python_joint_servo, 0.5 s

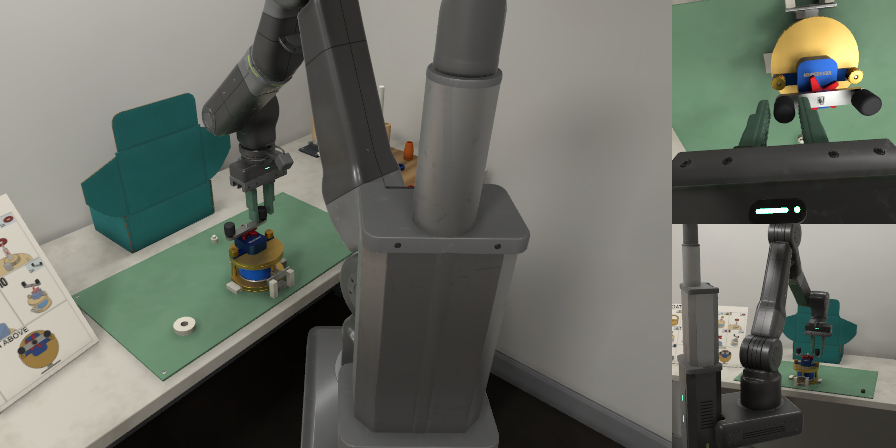R joints -42 31 99 0 50 -6, 419 237 131, 0 0 -100, -74 67 0, 30. Torso joints 419. Base. Camera -548 95 703, 85 -1 -53, 0 -100 2
arm.servo_j([-0.735, 0.549, 1.723, 0.000, 0.870, -0.098])
arm.gripper.move(0.030)
torso.move(0.419)
base.move(0.000, 0.000, 0.000)

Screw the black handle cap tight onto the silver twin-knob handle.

arm.servo_j([-0.653, 0.491, 1.697, -0.001, 0.954, -0.224])
arm.gripper.move(0.033)
